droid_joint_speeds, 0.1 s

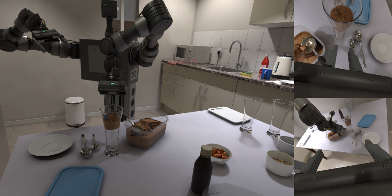R joints 95 43 -52 132 -59 7 -49, 436 -58 361, 24 85 -47, 92 -36 -17, 110. L joints 124 27 -129 132 -74 -23 30, 526 288 140, 56 24 -80, 35 -94 -3, 28. Torso joints 600. Camera 1111 634 404, -91 -30 -29, -33 94 6

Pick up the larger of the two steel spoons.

[0.00, 0.00, 0.00, -0.02, 0.00, 0.01, -0.01, 0.00, -0.20, -0.95, -0.05, -0.72, -0.10, 0.47, 0.95, 0.74, -0.005]
